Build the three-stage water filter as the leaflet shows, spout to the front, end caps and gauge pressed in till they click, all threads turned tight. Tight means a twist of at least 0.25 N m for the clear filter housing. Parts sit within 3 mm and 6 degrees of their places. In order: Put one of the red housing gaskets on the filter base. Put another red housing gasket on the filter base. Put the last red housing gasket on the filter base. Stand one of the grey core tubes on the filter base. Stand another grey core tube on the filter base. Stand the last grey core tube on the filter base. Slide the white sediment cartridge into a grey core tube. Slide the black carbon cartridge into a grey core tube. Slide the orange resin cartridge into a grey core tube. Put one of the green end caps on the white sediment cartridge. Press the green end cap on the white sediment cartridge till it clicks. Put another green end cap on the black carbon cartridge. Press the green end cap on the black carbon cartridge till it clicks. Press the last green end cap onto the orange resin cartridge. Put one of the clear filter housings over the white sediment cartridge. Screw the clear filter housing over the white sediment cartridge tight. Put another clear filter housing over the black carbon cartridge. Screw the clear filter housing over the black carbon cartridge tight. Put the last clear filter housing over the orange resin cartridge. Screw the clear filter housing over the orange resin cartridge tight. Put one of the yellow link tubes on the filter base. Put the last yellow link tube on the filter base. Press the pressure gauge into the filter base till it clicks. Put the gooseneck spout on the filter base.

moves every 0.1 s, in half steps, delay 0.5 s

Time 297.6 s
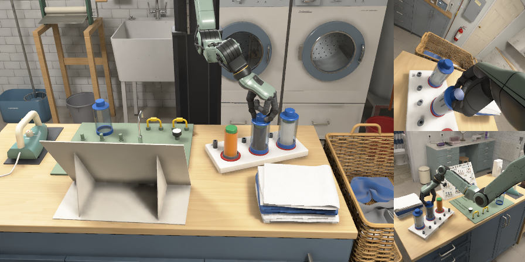C531 R553673562500600501587500450029t518532648i531581650m508580649r487548574e509634653

R503498499500568500500
R503498499500566500500
R503498499499568502500r500501499
R503498499499570502500
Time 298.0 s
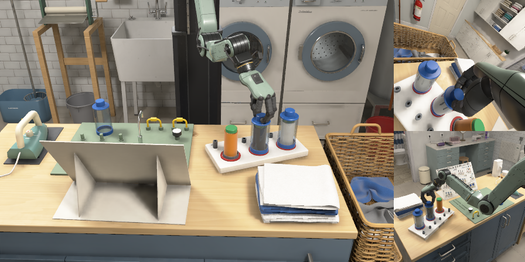C531 R553673562500600501549500413029t518532648i531581650m508579649r487550570e511640664

R503498499499570502500
R503498499499572502500
R501498496501576503500
R501498496502578501500
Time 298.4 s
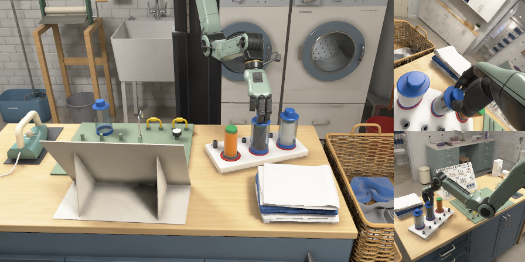C531 R553673562501600501500501400029t519532648i531580650m508579649r486551568e515641668

R501498498502578501500
R501498498501580503500t509522495i498491498
R501498498501578503500t513522495
R501498498502572501500
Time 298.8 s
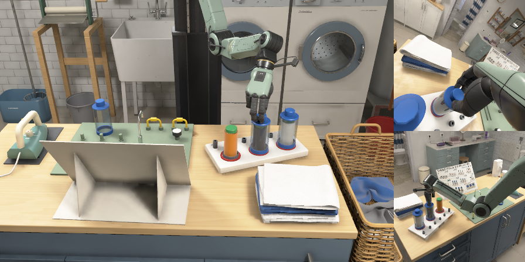C531 R553673562501600500448500415029t518532648i531580650m508579649r486551567e523638665

R501498498502558501500t518522495i498490497
R500496494502532501500
Rt520520495i497489497
hold
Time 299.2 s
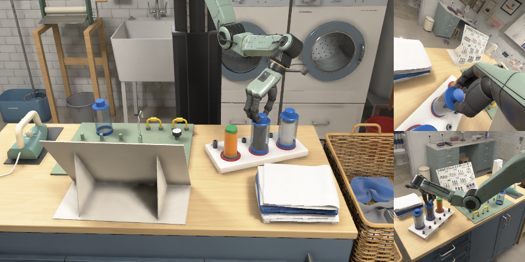C531 R553673562500600499409500458027t510533647i531579650m508579649r486551567e533628654

Rt522520495i497488497
hold
Rt520521494m500496498
hold
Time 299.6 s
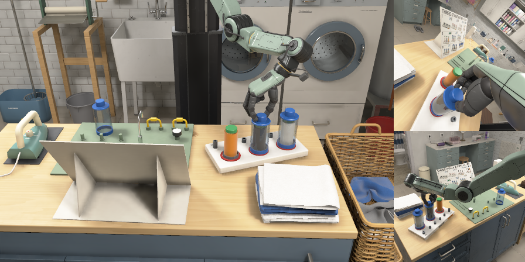C531 R553673563500600500401500490024t509535647i532580650m508577649r486551567e539617644

R501498492t510510498i499493498m500498499
R501500492500504500500t500499500i500499500m500499500
R501500490500506500500i500501500m500501500
R503500491500506500500t502500500
R503500492500504500500t503500500i500501500m500501500
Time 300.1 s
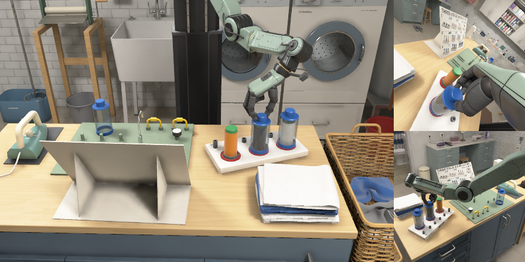C531 R553673563500600500401500490024t511535647i531580650m508575648r486551567e539617644

R502500494500504500500t503500500i500502500m500501500
Rt504496500i500506500m500504500r500500501
Rt508492501i500509500m500510501r500498506
Rt510491501i500506500m501512501r500497508
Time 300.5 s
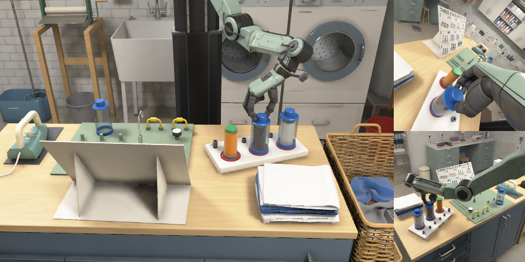C531 R553673563500600500400500493028t508532647i531581650m508577648r486551567e539616643

Rt507495501i500501500m501507501r500497508
Rt503500500i500499500m500501500r500499506
Rr500500504
Rt500501500m500499500
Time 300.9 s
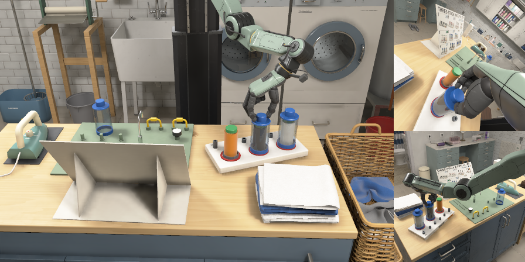C531 R553673562500600500400500495036t511528647i531585650m508581649r486551568e539614642

R499500502r500500501
Rr500500501
hold
hold
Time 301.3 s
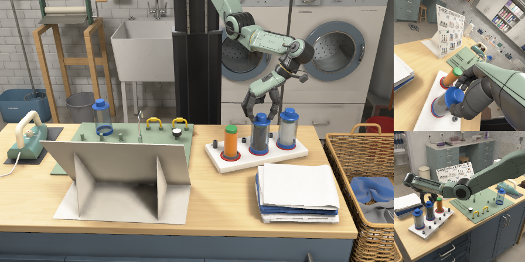C531 R553673562500600500400500495047t519523648i531589650m508589650r487548578e540614642

R500494500500494500500t500496500i500504500m500504500
R500488500500486500500t500494500i500506500m500506500
R499486502500482500500t500495500
R499484502500482500500
R500486500500482500500
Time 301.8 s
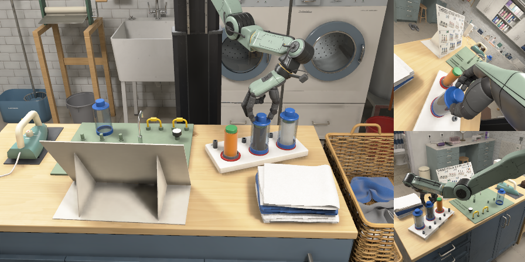C531 R553673562500600500400500495046t520523648i531589650m508589650r487548580e539614642

R500484500500484500500
R493482502500486500500
R482478504500486500500
R449482512498488499500
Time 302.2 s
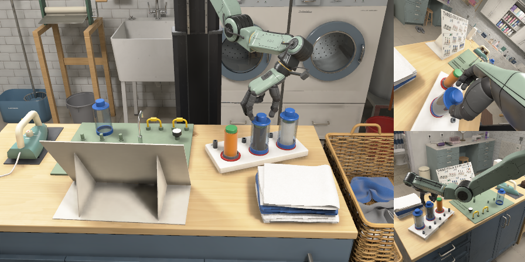C531 R553671562500600500401500486056t519518648i531594650m508594650r487548580e538617644

R419490520498488499500
R401500522498488499500
R397506523497488501500
R397508527499488502500
